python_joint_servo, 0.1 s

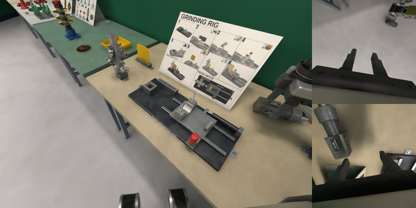R joints 120 89 -122 111 -90 88 143, 350 -433 108, 0 1 -100, -85 53 0, 80. L joints -2 128 1 105 -53 79 -68, 359 410 259, 0 0 -100, -98 -18 0, 40. Torso joints 371. Base. Head -5 50. Camera 116 -7 440, 64 -6 -77, -9 -100 0
right.servo_j([2.094, 1.557, -2.129, 1.930, -1.573, 1.531, 2.502])
right.gripper.move(0.080)
left.servo_j([-0.041, 2.241, 0.015, 1.825, -0.917, 1.386, -1.184])
left.gripper.move(0.040)
torso.move(0.371)
base.move(0.000, 0.000, 0.000)
head.move(-0.093, 0.872)

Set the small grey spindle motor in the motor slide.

right.servo_j([2.029, 1.510, -2.134, 1.706, -1.563, 1.458, 2.329])
left.servo_j([-0.042, 2.241, 0.016, 1.825, -0.918, 1.386, -1.184])
head.move(-0.090, 0.872)
